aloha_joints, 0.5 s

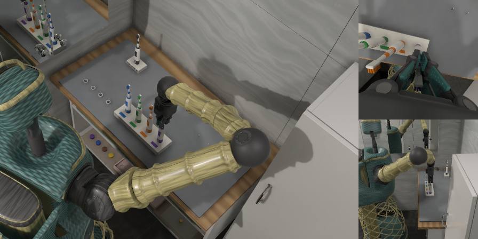R joints 147 45 35 133 113 61 -96, 530 -208 196, 1 0 -100, -35 -94 0, 4. Torso joints 575. Base. Camera -406 -568 1688, 54 17 -82, 47 -88 13
[2.561, 0.783, 0.616, 2.325, 1.981, 1.063, -1.678, 0.04, 0.575, 0.000, 0.000, 0.000]

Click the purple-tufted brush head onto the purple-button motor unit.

[2.557, 0.769, 0.592, 2.330, 1.968, 1.033, -1.555, 0.00, 0.576, 0.000, 0.000, 0.000]
